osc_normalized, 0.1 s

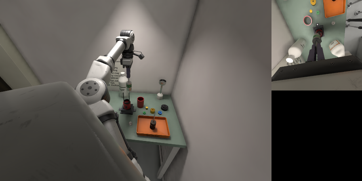R 583 498 1212, -1 1 -100, -75 -66 0, 5. Base. Head 46 35. Camera 231 63 1480, 57 59 -57, 72 -69 0

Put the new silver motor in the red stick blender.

[-0.041, 0.010, -0.031, 0.000, 0.000, 0.000, 1.00, 0.000, 0.000, 0.000, 0.000, 0.000]
